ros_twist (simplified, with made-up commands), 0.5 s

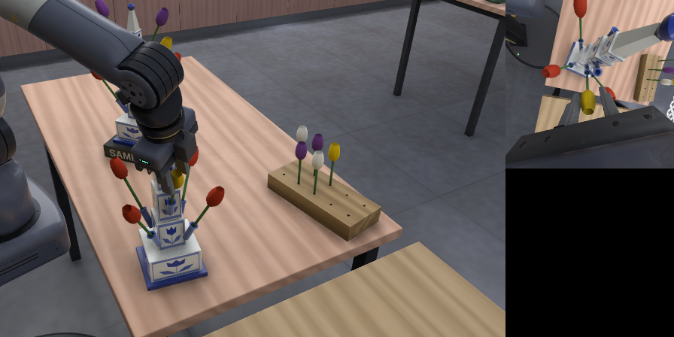R 270 -316 276, 26 19 -95, 90 32 31, 37. Base. Camera -129 -887 759, 59 58 -56, 72 -70 3

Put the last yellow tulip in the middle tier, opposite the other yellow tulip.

twist: {linear: {x: -0.002, y: -0.020, z: 0.107}, angular: {x: -0.02, y: 0.00, z: 0.00}}
gripper: {position: 0.041}
cmd_vel: {linear: {x: 0.000, y: 0.000}, angular: {z: 0.000}}
